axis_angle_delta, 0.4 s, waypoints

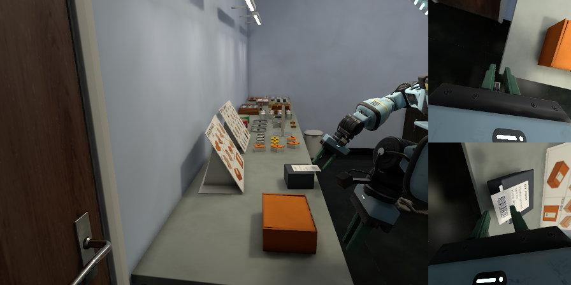R 367 -457 95, 57 3 -82, 82 4 57, 44. L 443 226 161, 35 -2 -94, -4 -100 0, 19. Base. Camera 647 817 552, 14 -95 -27, -99 -13 -4

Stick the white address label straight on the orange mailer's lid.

right position: 2.1 0.0 -1.0; rotation: 0.22 0.85 0.48 0.6; gripper: 3.6
left position: 0.0 0.0 0.0
base: 0.0 0.0 0.0
